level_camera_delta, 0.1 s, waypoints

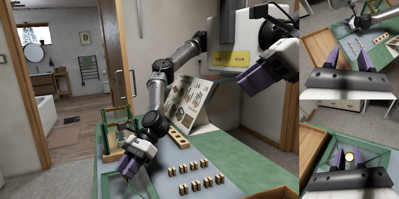R -102 344 476, -59 57 -57, -70 0 72, 25. L 198 88 384, -71 64 29, 38 1 92, 53. Camera 450, -2 26 96, 100 9 0

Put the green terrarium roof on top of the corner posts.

R499470503500501500475 L499500500500498500500
